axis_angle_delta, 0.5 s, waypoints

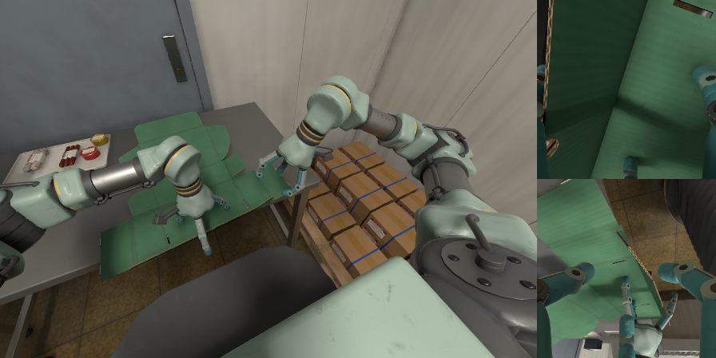R 406 -203 133, 16 40 -90, -72 67 17, 73, tips 0 -45 147, 38 22 146, -38 23 147. L 421 16 20, -11 2 -99, 60 80 -5, 142, tips 0 80 147, 71 -41 147, -74 -36 146. Base. Camera 96 -35 527, 60 -28 -75, -42 -91 0

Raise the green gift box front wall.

right position: -2.2 3.3 1.4; rotation: 0.06 -0.44 0.90 22.0; gripper: 7.4; thumb: 0.0 0.0 0.0; index: 0.0 0.0 0.0; middle: 0.0 0.0 0.0
left position: -1.6 0.7 6.8; rotation: 0.08 0.99 0.12 14.0; thumb: 0.0 0.1 -0.1; index: -0.1 0.1 0.0; middle: 0.3 -0.5 0.0
base: 0.0 0.0 0.0
